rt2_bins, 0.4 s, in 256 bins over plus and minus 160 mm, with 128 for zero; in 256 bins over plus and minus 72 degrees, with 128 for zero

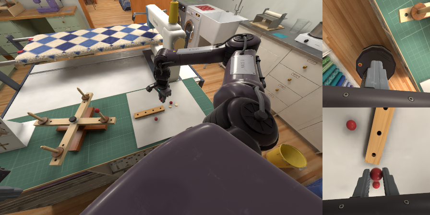R 435 -374 107, 1 0 -100, 100 -10 1, 23. L 385 264 263, 0 0 -100, 50 -86 0, 0. Base. Head -44 54. Camera 108 -51 655, 42 -41 -81, -69 -72 0

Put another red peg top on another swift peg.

0 146 198 153 128 128 129 254 128 128 128 128 128 128 255 128 128 128 128 128
